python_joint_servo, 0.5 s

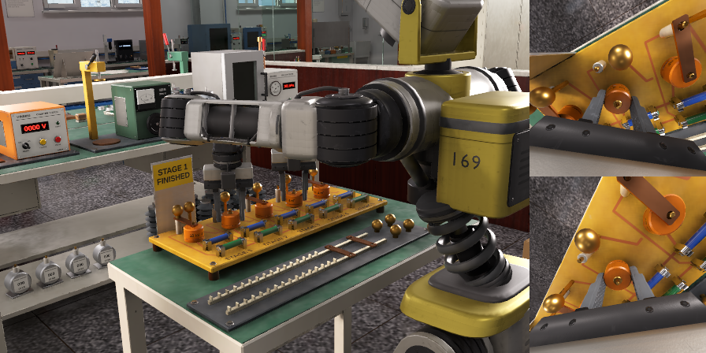R joints 60 21 -55 78 57 -104 86, 517 -131 55, 0 0 -100, -67 -75 0, 43. L joints 90 19 -104 74 -86 76 -163, 515 79 55, 0 0 -100, -62 -79 0, 43. Torso joints 389. Base. Camera -460 820 483, 73 -63 -27, -66 -75 -3
right.servo_j([1.049, 0.367, -0.960, 1.360, 0.992, -1.818, 1.494])
right.gripper.move(0.043)
left.servo_j([1.569, 0.324, -1.814, 1.296, -1.506, 1.331, -2.843])
left.gripper.move(0.043)
torso.move(0.389)
base.move(0.000, 0.000, 0.000)

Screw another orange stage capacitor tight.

right.servo_j([1.108, 0.402, -1.068, 1.359, 1.082, -1.757, 0.774])
right.gripper.move(0.058)
left.servo_j([1.591, 0.316, -1.857, 1.291, -1.471, 1.308, -2.207])
left.gripper.move(0.058)
torso.move(0.390)
